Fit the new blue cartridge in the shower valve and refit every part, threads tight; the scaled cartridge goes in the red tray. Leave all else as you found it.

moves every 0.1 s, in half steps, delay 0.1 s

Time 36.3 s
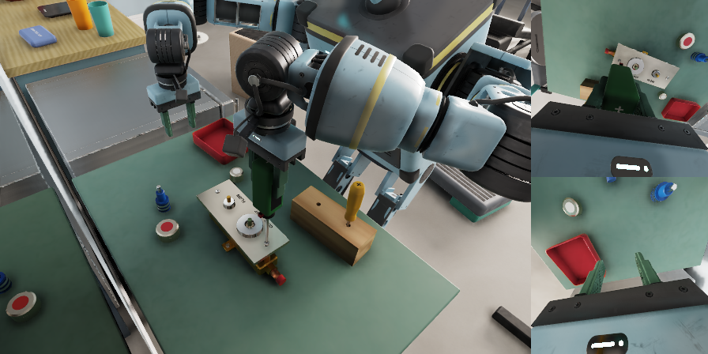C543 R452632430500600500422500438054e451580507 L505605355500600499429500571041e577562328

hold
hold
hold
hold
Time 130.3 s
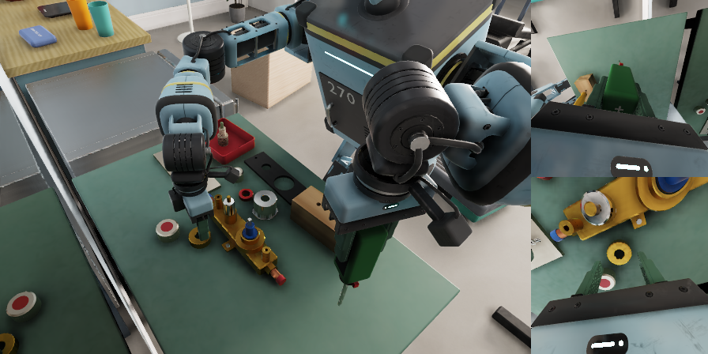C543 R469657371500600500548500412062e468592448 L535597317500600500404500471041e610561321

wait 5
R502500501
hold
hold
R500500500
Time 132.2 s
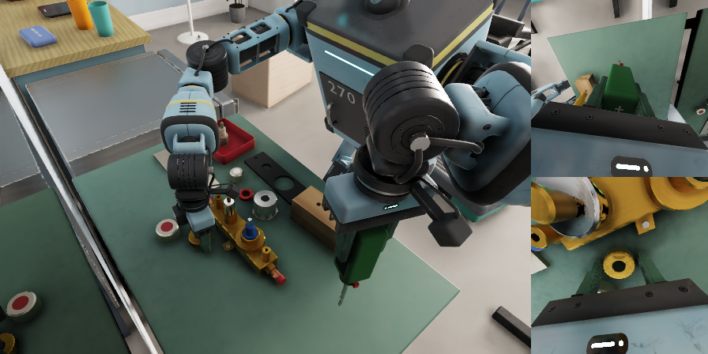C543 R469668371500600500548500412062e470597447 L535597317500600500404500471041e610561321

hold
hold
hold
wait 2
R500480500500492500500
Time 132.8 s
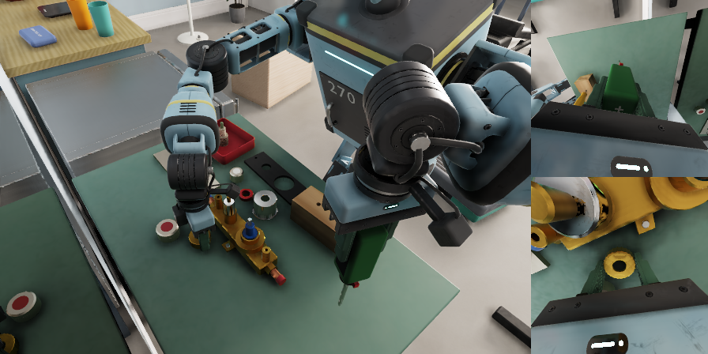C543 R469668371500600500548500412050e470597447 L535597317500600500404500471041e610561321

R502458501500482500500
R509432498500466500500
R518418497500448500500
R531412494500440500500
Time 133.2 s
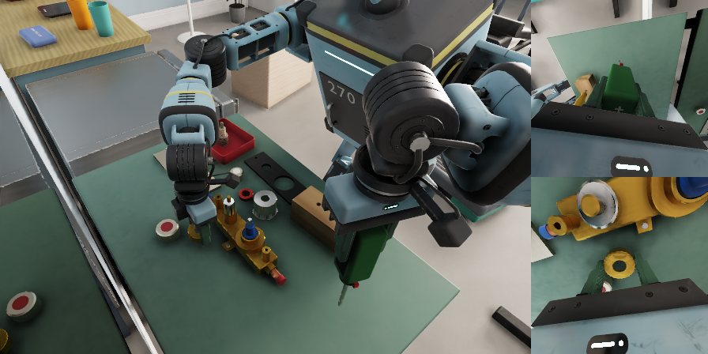C543 R470657371500600500564500423050e468590448 L535597317500600500404500471041e610561321

R546420492502438499500
R564432487502436499500
R575448486500438500500
R581464483500440500500
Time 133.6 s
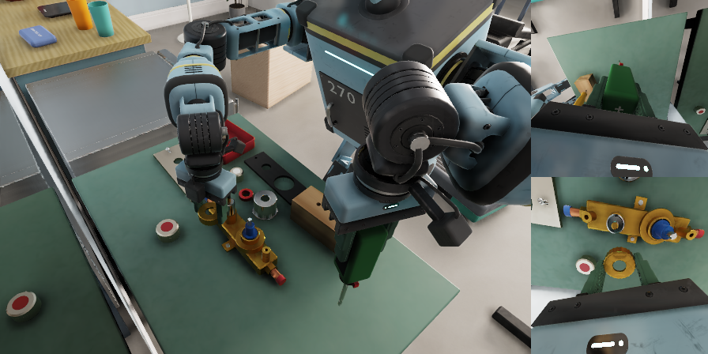C543 R479642369500600500590500456050e470584446 L535597317500600500404500471041e610561321

R581480485500444500500
R566494487500454500500
R542502491500470500500
R520504495501486498500
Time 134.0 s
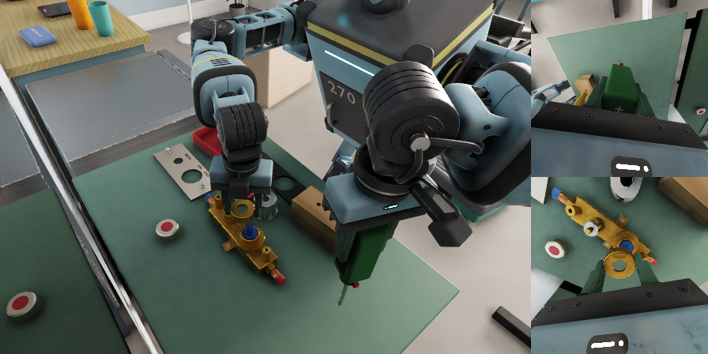C543 R496637366499600500600501496050e475581440 L535597317500600500404500471041e610561321

hold
R500498500500500500500
hold
hold
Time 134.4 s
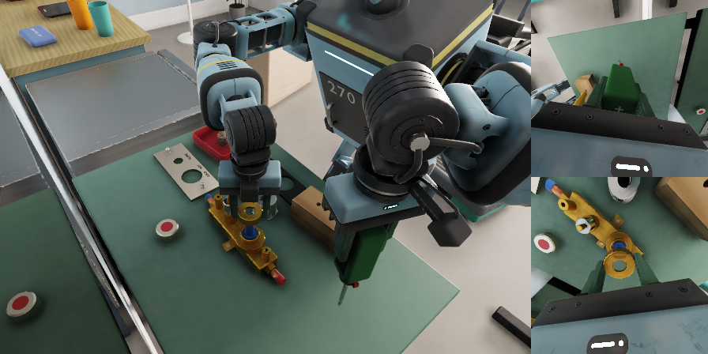C543 R499638366500600500600500503050e476581439 L535597317500600500404500471041e610561321

hold
R498514499
R498530499
R500538500
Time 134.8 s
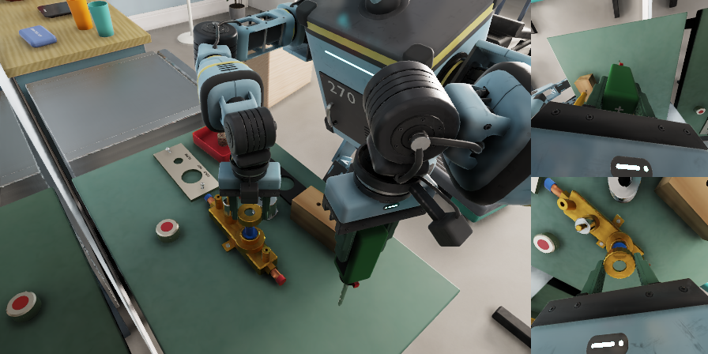C543 R499641365500600500600500503050e476583439 L535597317500600500404500471041e610561321

R500538500
R500538500
R500538500
R499534502
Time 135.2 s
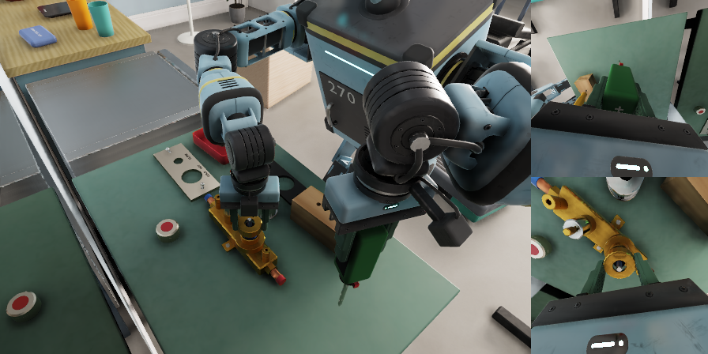C543 R499648365500600500600500503050e476587439 L535597317500600500404500471041e610561321

R500530500
R500518500
hold
hold
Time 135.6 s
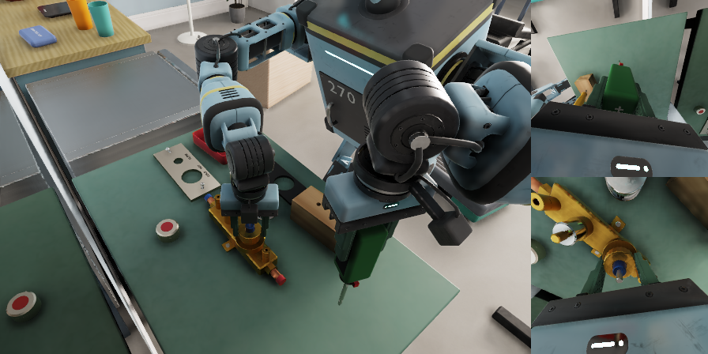C543 R499653366500600500600500503050e476590439 L535597317500600500404500471041e610561321

hold
R501502498499548502500
R501502498498596501500
R500502500498614501500
R500504500498616501500e498494501
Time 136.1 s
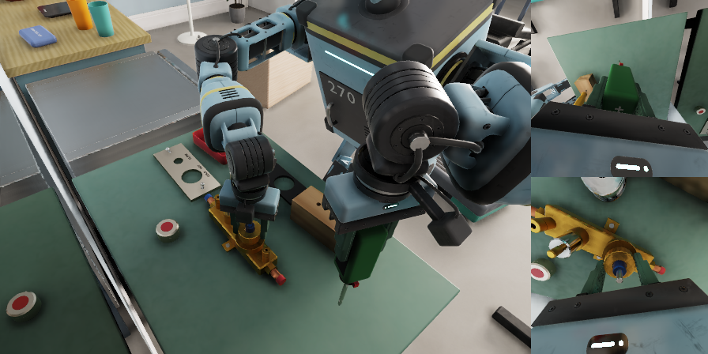C543 R499653366500600501591500459050e476590439 L535597317500600500404500471041e610561321

R500504500498616501500
R500502500498616501500
R500504500499618504500
R500504500499618504500
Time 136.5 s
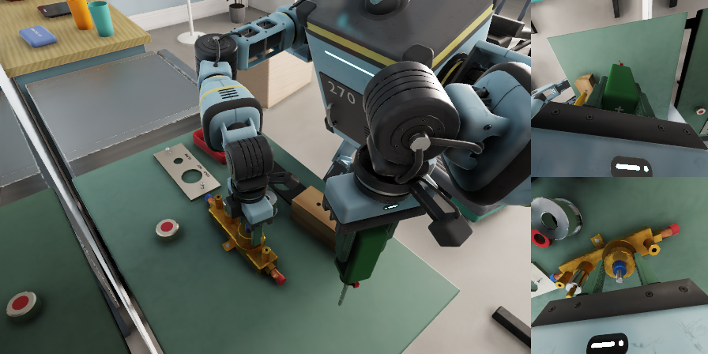C543 R499653366501600500537500407050e476589439 L535597317500600500404500471041e610561321

R500504500499616504500
R499502502499616502500
R499502502499616502500
R499502502499618504500
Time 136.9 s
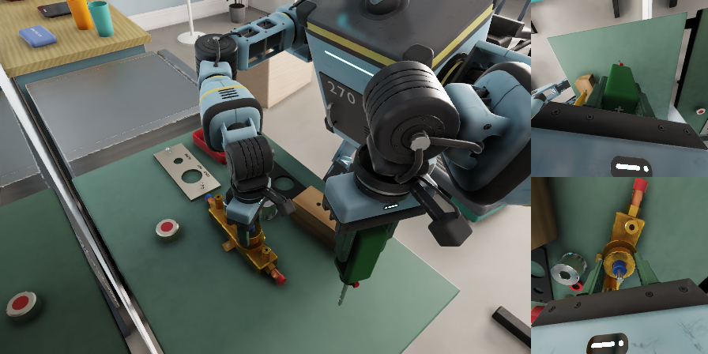C543 R499653366501600500453501412050e476589439 L535597317500600500404500471041e610561321

R499502502499618504500
R499502502499616504500
R499502502499616504500e500492500
R499502502499616504500
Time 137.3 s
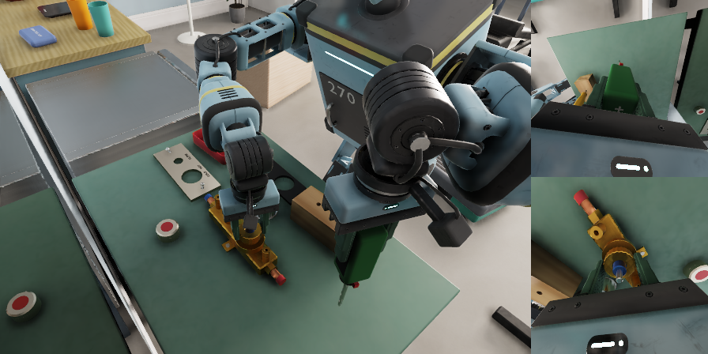C543 R499653366501600500400501491050e476589439 L535597317500600500404500471041e610561321

R499502502501616504500
R499502502501616504500
R499502502501616504500
R499502502501616504500
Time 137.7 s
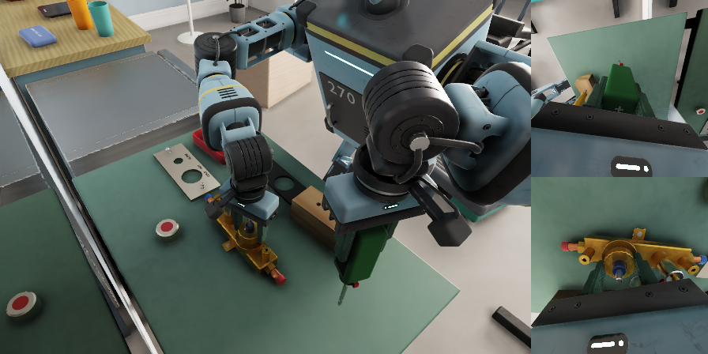C543 R499653366501600499422501562050e476589439 L535597317500600500404500471041e610561321

R499502502501616502500
R499502502501616502500
R500502500501616502500
R500502500501614502500e505490495
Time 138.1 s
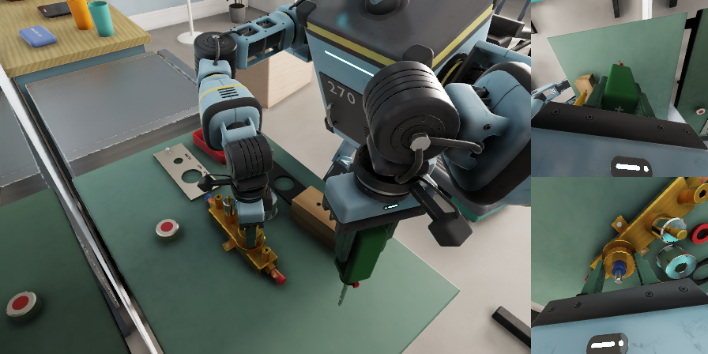C543 R498654366501600499509501600050e476588439 L535597317500600500404500471041e610561321

R500502500501614502500
R500502500501608502500
R500502500502568501500
R500504500502524501510
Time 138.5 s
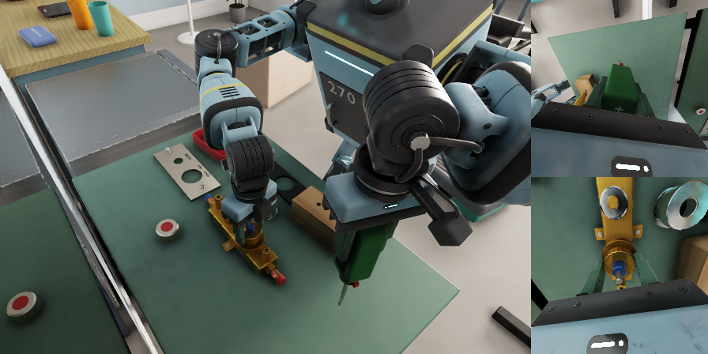C543 R499654366500600499578500563050e476587439 L535597317500600500404500471041e610561321

hold
hold
hold
hold
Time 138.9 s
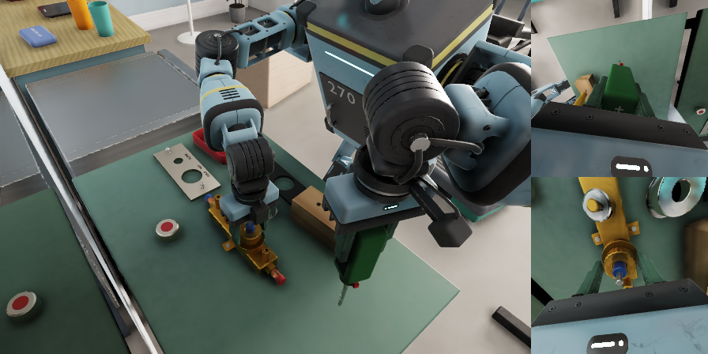C543 R498654366500600500580500559060e476587439 L535597317500600500404500471041e610561321

hold
R500498500500450500500
R500500500500400500500
R502500501500384500500
R500500500501384498500
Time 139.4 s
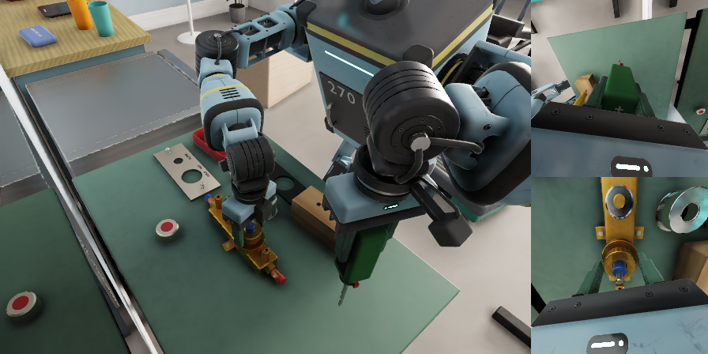C543 R499654366500600500554500584060e476588439 L535597317500600500404500471041e610561321

R499500502502382499500
R499500502502382501500
R500500500500382500500
R500500500500382500500
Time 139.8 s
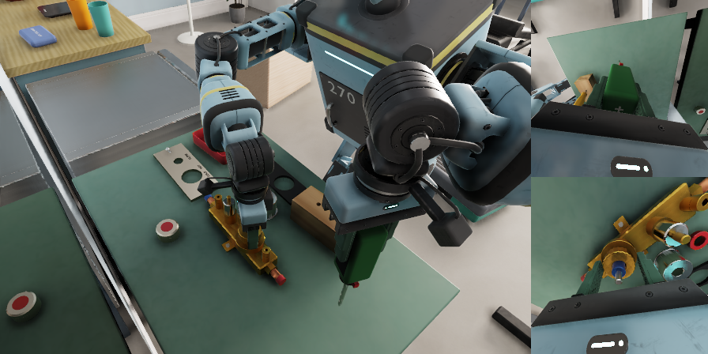C543 R499654366500600500468500595060e476588439 L535597317500600500404500471041e610561321

R500500500500382500500
R500500500502382499500
R499500502502384499500
R502500501500384500500
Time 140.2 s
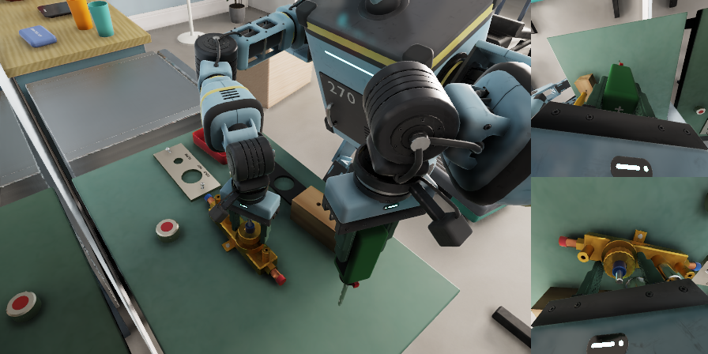C543 R498654366500600501403500524060e476589439 L535597317500600500404500471041e610561321

R500500500500382500500
R500500500500382500500
R500500500501382498500
R500500500502382499500
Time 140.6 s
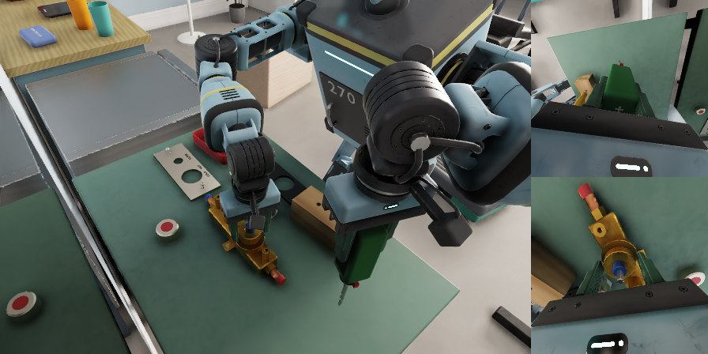C543 R499654366500600500414500449060e476590439 L535597317500600500404500471041e610561321

R500500500502382501500
R500500500500382500500
R500500500501382498500
R500500500501382498500
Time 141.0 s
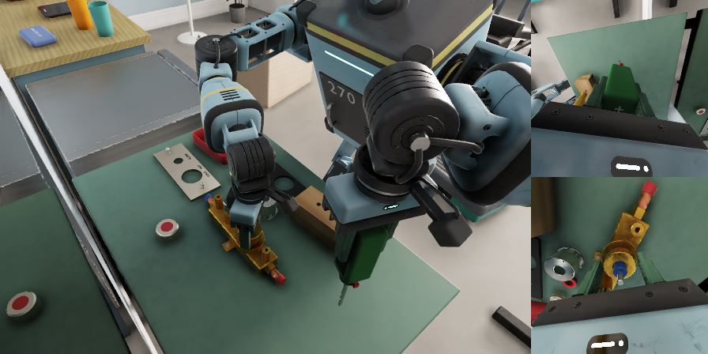C543 R499654366500600500497500400060e476590439 L535597317500600500404500471041e610561321

R500500500500382500500
R500500500502384501500
R500500500502384501500
R500500500500382500500
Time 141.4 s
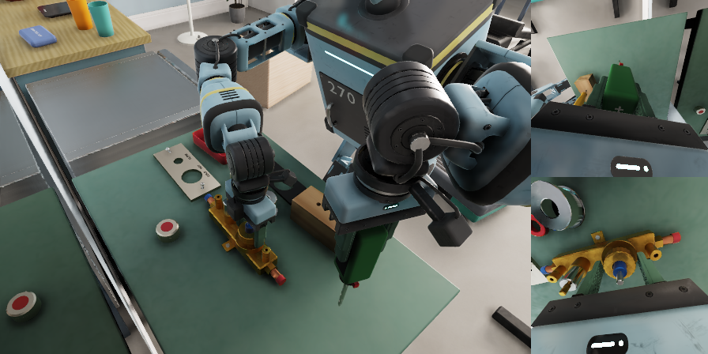C543 R499654366500600500568500426060e476590439 L535597317500600500404500471041e610561321

R499500502501382498500
R499500502502390499480
R500500500502432501500
R502500501500476500500
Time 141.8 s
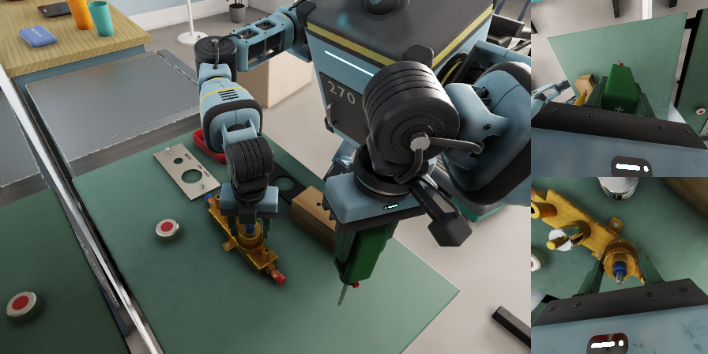C543 R498654366500600500600500504052e476591439 L535597317500600500404500471041e610561321

hold
hold
hold
R500500500499550502500e503492497
R500500500499600502500
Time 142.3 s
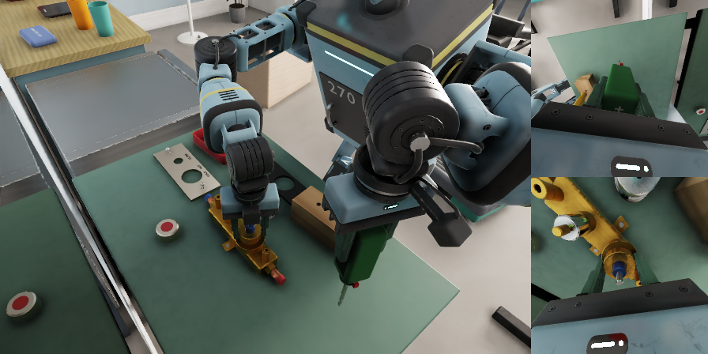C543 R499654366500600500599500515050e476591439 L535597317500600500404500471041e610561321

R500500500499616502500
R500500500499616502500
R500500500499618502500
R500500500499618502500
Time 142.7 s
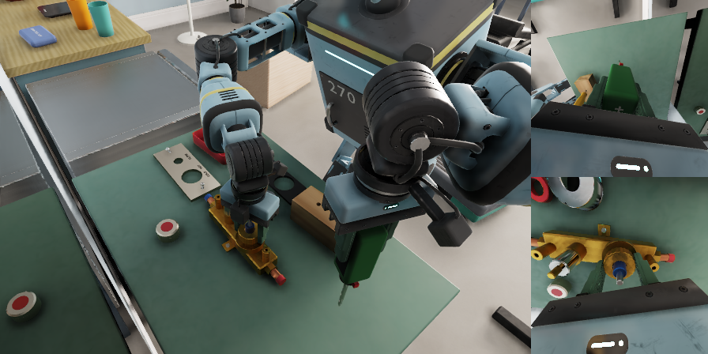C543 R499654366501600500572499430050e476590439 L535597317500600500404500471041e610561321

R500500500499618504500
R500500500499618504500
R499500502499618502500
R499500502499618502500e501492498
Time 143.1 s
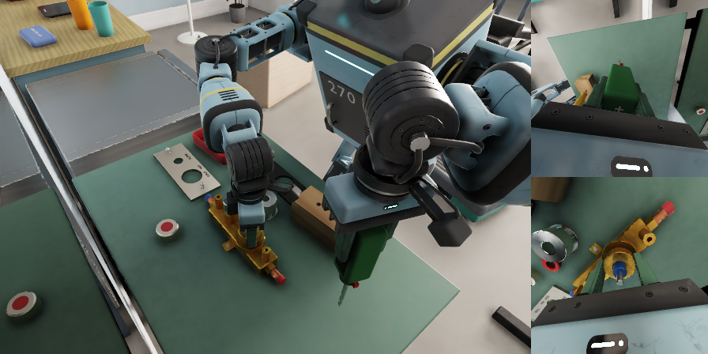C543 R499654366501600500502500400050e476590439 L535597317500600500404500471041e610561321

R499500502499618502500
R499500502499618502500
R499500502499618502500
R499500502499618502500
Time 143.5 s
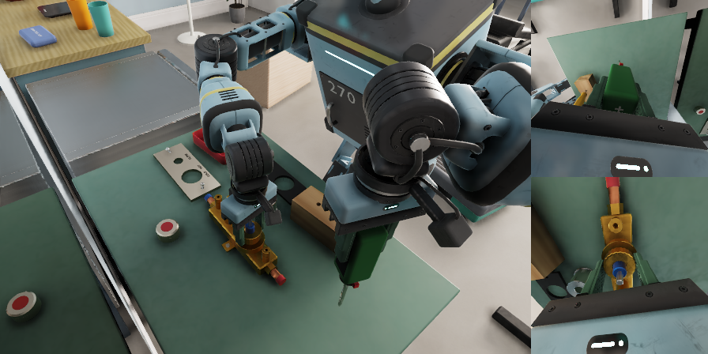C543 R499654366501600500423501436050e476590439 L535597317500600500404500471041e610561321

R499500502499618502500
R499500502501618502500
R499500502501618502500
R499500502501618502500
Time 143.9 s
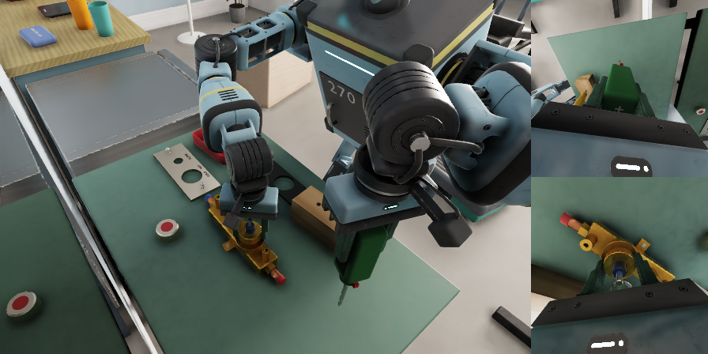C543 R499654366501600500405501530050e476590439 L535597317500600500404500471041e610561321

R499500502501618502500e503490497
R499500502501618502500
R501500502501618502500
R501500502501618502500
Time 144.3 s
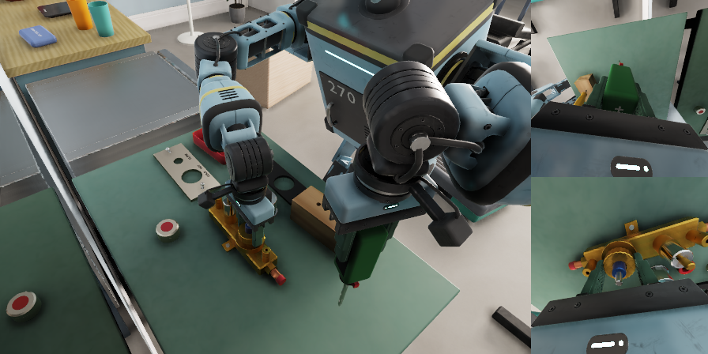C543 R498655366501600499463501593050e476588439 L535597317500600500404500471041e610561321

R501500502501618502500
R502500501501618502500
R500500500501618502500
R500500500501610502500
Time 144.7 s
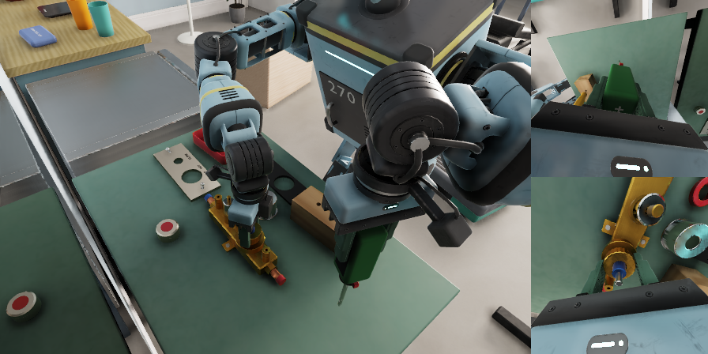C543 R498655366500600499540500592050e476588439 L535597317500600500404500471041e610561321

R500500500501568502500
R500500500502524501510
hold
hold
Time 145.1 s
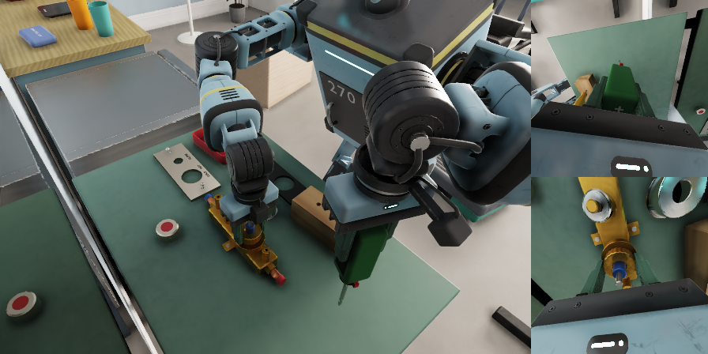C543 R498655366501600500581500559060e476588439 L535597317500600500404500471041e610561321

R502500501499500502500
hold
hold
hold
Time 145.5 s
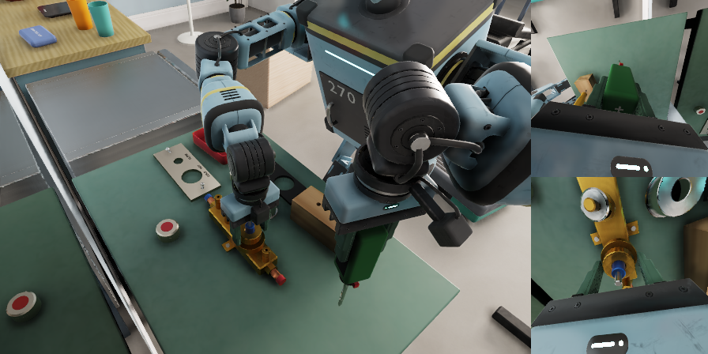C543 R499655366500600500581500559060e476588439 L535597317500600500404500471041e610561321

hold
R499498502500452500500
R499498502502406501500
R500500500502390499500
R500502500501388498500
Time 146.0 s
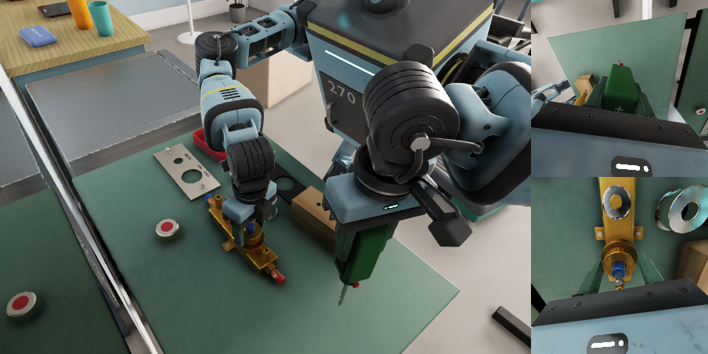C543 R499654366499600500547500588060e476588439 L535597317500600500404500471041e610561321

R500500500500386500500
R500500500500388500500
R500500500502388501500
R499500502502388501500
